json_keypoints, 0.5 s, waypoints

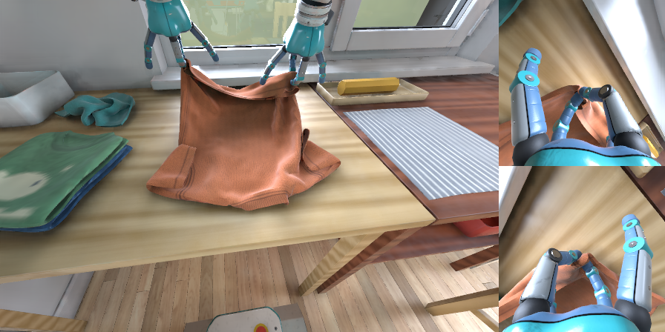R 605 -185 91, 27 0 -96, -96 4 -27, 1, tips 0 -9 121, 75 0 122, 0 5 119, -75 0 122. L 652 79 131, 38 0 -92, 92 10 38, 0, tips 0 4 119, 76 0 122, 0 -5 118, -78 0 121. Base. Head -8 45. Camera 158 -11 254, 70 -10 -71, -14 -99 0
{"right": {"points": [572.6, -184.4, 206.6, 615.4, -184.9, 94.0, 595.5, -184.1, 88.3], "thumb": [0.0, -9.1, 120.7], "index": [75.3, 0.0, 122.1], "middle": [0.0, 5.1, 118.8], "ring": [-75.5, 0.0, 121.8]}, "left": {"points": [605.9, 78.8, 242.1, 661.0, 80.3, 135.0, 642.6, 78.2, 127.4], "thumb": [0.0, 3.6, 119.5], "index": [75.6, 0.0, 121.7], "middle": [0.0, -4.9, 117.8], "ring": [-78.3, 0.0, 121.2]}, "base": [0.0, 0.0, 0.000], "head": [-0.140, 0.785]}

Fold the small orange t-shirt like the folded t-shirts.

{"right": {"points": [581.3, -183.3, 183.6, 627.1, -184.4, 72.2, 608.0, -183.6, 66.2], "thumb": [0.0, 0.7, 114.9], "index": [74.5, 0.0, 122.1], "middle": [0.0, -7.7, 110.5], "ring": [-74.8, 0.0, 121.5]}, "left": {"points": [623.9, 79.0, 207.2, 679.7, 80.6, 100.5, 661.3, 78.5, 92.8], "thumb": [0.0, -18.4, 99.7], "index": [75.7, 0.0, 121.6], "middle": [0.0, 24.1, 89.9], "ring": [-78.2, 0.0, 121.2]}, "head": [-0.142, 0.783]}
